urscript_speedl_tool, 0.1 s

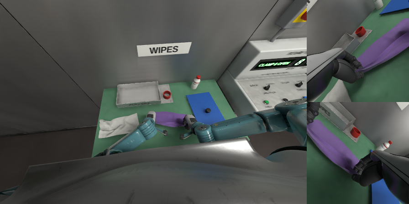R 205 631 215, 0 100 1, 4 -1 100, 0, tips 16 40 122, 23 54 124, 6 56 124. L -7 632 238, 0 100 1, -4 1 -100, 0, tips 16 -41 123, 23 -55 124, 7 -56 124. Base. Head -7 58. Camera 666, 0 85 53, 100 0 0

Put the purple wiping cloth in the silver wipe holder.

speedl(in_tool([0.002, 0.040, -0.140, 0.00, 0.00, 0.00]), a=5) # right
rq_move(255) # right
set_thumb([0.009, 0.007, 0.001]) # right
set_index([0.000, 0.000, 0.000]) # right
set_middle([0.000, 0.000, 0.000]) # right
speedl(in_tool([0.001, -0.039, -0.139, 0.00, -0.04, 0.00]), a=5) # left
rq_move(255) # left
set_thumb([0.000, 0.000, 0.000]) # left
set_index([-0.003, 0.013, -0.005]) # left
set_middle([0.000, 0.000, 0.000]) # left
set_base([0.000, 0.000, 0.00])
set_head([0.00, 0.00])
